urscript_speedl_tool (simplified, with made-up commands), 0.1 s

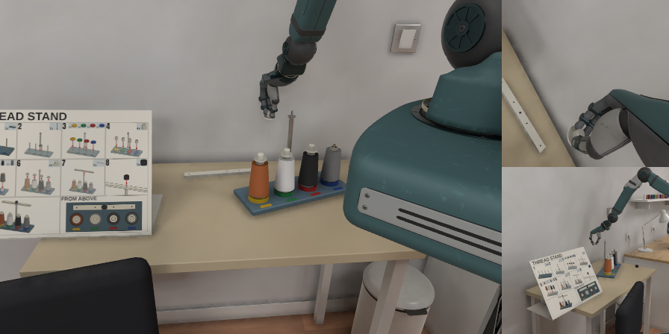R 65 308 999, 4 99 14, -43 -11 90, 8, tips 16 33 124, 24 57 125, 6 56 125. Base. Camera 1309, 1 44 90, 100 -3 0

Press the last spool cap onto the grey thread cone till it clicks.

speedl(in_tool([-0.196, -0.132, -0.041, 0.02, -0.07, 0.32]), a=5)
rq_move(255)
set_thumb([0.000, 0.000, 0.000])
set_index([0.000, 0.000, 0.000])
set_middle([0.000, 0.000, 0.000])
set_base([0.000, 0.000, 0.00])
